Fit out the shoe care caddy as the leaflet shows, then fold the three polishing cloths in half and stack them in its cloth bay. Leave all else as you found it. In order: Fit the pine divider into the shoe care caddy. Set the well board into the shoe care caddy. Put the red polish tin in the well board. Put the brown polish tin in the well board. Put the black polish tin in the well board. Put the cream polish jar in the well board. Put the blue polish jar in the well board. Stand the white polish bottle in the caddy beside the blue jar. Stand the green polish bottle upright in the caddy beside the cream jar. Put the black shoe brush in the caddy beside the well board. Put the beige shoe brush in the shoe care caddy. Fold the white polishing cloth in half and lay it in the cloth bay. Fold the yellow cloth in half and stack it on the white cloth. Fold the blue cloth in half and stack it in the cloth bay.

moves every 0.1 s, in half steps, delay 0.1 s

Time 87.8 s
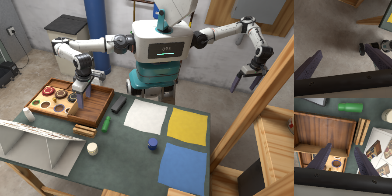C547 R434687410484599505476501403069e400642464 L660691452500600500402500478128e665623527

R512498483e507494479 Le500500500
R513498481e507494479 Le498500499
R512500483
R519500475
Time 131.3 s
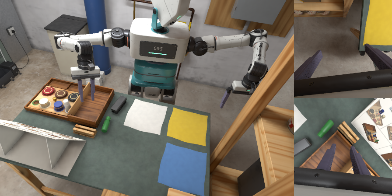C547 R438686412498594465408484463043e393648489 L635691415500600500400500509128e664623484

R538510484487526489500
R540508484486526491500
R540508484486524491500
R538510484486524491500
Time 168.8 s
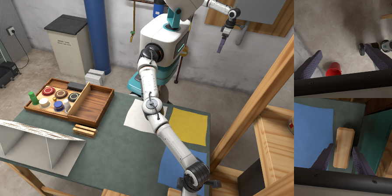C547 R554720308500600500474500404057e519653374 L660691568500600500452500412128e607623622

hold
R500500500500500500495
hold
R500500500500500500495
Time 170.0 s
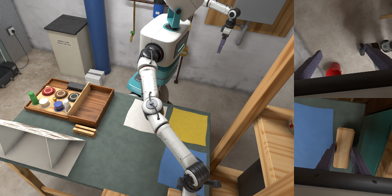C547 R554720308500600500474500404045e519653374 L660691568500600500452500412128e607623622

R499438502
R501424504
R495422513
R488428521
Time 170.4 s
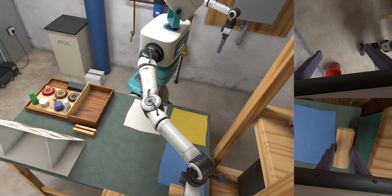C547 R554705309500600500474500404045e518648374 L660691568500600500452500412128e607623622

R483444530500490500500
R478460539500478500500
R473474548500470500500
R467482556502466501500
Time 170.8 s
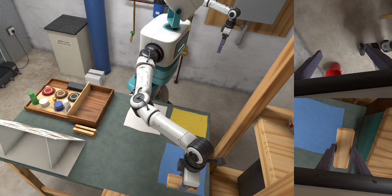C547 R550694316500600499484499401045e507645374 L660691568500600500452500412128e607623622

R463488563502466501500
R461490569503466499500
R458490570504464499500
R458488570504464501500
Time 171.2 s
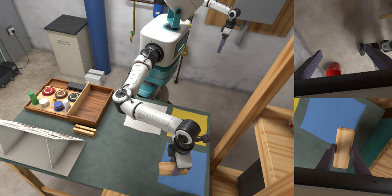C547 R541691330500600499511499401045e489645377 L660691568500600500452500412128e607623622

R460488571502466501500
R460490571503466499500
R459490568503464499500
R459488568502464501500
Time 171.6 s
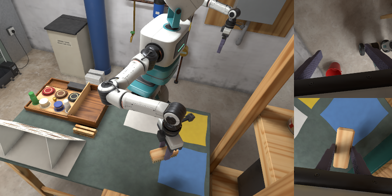C547 R532689346500600499537499407045e473641385 L660691568500600500452500412128e607623622

R461488569502464501500e448496539
R461488569503464499500
R461490569503466499500
R461490567502466501500e452474553
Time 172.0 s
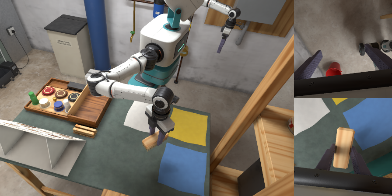C547 R523686361500600499560499420045e460639394 L660691568500600500452500412128e607623622

R463488561502468501500e457464555
R469490553502472501500e464462553
R478492539502480501500e475468542
R486494527502486501500e484480528
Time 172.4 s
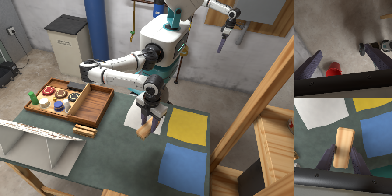C547 R515684374500600499577500436045e451632406 L660691568500600500452500412128e607623622

R493498513
hold
hold
R500500500
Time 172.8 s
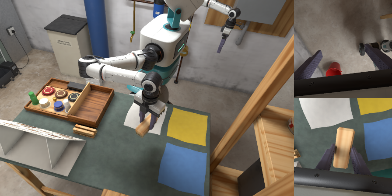C547 R514684376500600500580500439045e449630410 L660691568500600500452500412128e607623622

hold
B500500496
B500500488
B500500479
R498500499 L501500498 B500500471
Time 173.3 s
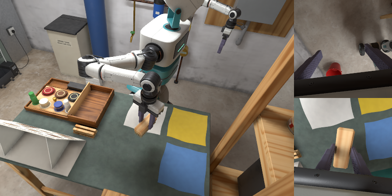C547 R512684376499600500578500438045e447630411 L661691566500600500451500413128e609623621

B500500463
B500500455
B500500448
R497498501 B500500442
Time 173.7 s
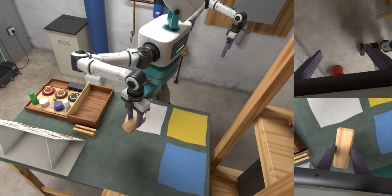C547 R497684379500600500571500430045e436630421 L666691551500600500441500419128e621623611

L501500498 B500500437
B500500432
B500500427
B500500424
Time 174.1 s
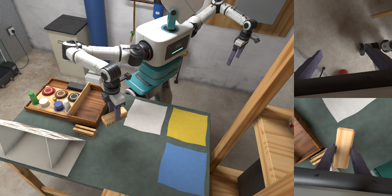C547 R472683388500600500556500417045e421630442 L672691524500600500427500432128e639623592

B500500422
B500500421
B500500420
B500500420
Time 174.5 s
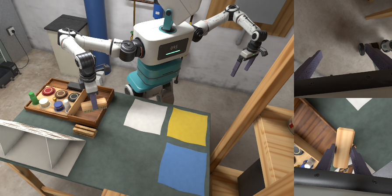C547 R445683406500600500535500406045e408630470 L671691490500600500413500451128e655623563

B500500421
B500500423
R500500500 B500500427
B500500431
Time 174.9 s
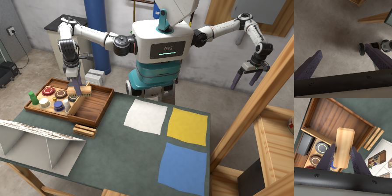C547 R422683430500600500511500401045e402630501 L662691456500600500403500474128e665622531

B500500436
B500500441
B500500447
L500500500 B500500454
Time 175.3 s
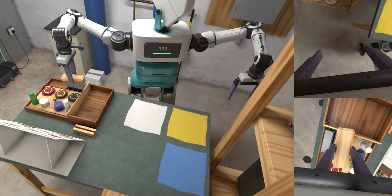C547 R408684454500600500490500400045e403630527 L648691431500600500400500494128e666622504

B500500461
R501500498 B500500469
B500500477
L502500501 B500500486
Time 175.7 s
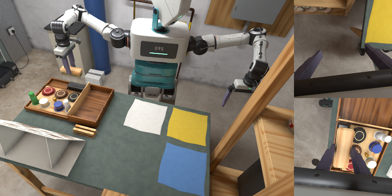C547 R402684469500600500478500402045e406630543 L637691417500600500400500507128e664623487

R501498498 L501500503 B500500494
hold
hold
hold
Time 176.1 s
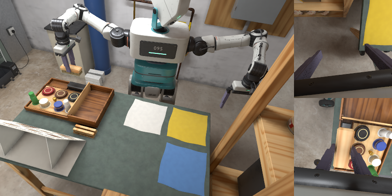C547 R401683472500600500476500403045e406630546 L635691415500600500400500509128e664623484

hold
R486504504
R468508506
R454512509
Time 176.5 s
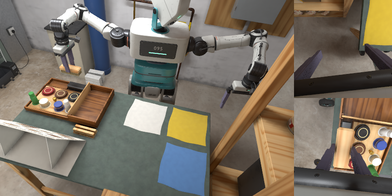C547 R399684473500600500476500403045e406630546 L635691415500600500400500509128e664623484

R445516512
R438516512
R438516512
R438518512
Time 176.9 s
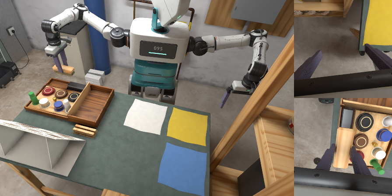C547 R386688475500600500475500403045e407630547 L635691415500600500400500509128e664623484

R440520513
R447530511
R457542508e495512496
R470552506
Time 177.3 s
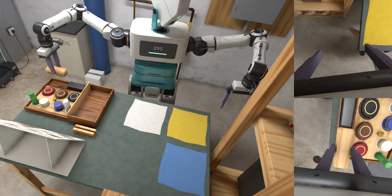C547 R374694478501600500476501403045e406630546 L635691415500600500400500509128e664623484

R484556503
R495554502
R500548500
R502536501
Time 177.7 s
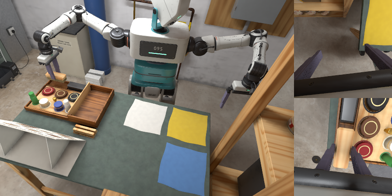C547 R371705478500600501476501403045e405632545 L635691415500600500400500509128e664623484

R500524500
R500512500
hold
hold
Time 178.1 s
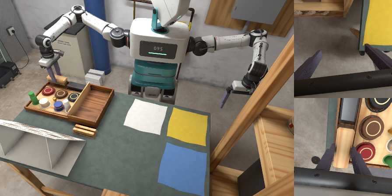C547 R371711478500600500476500403045e405632544 L635691415500600500400500509128e664623484

hold
R500504500
R500510500
R500514500
R500516500
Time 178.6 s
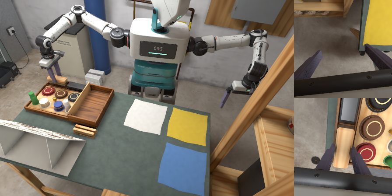C547 R371712478500600500476500403045e405632544 L635691415500600500400500509128e664623484

R500518500
R500518500
R500516500e498506499
R500514500e498506499
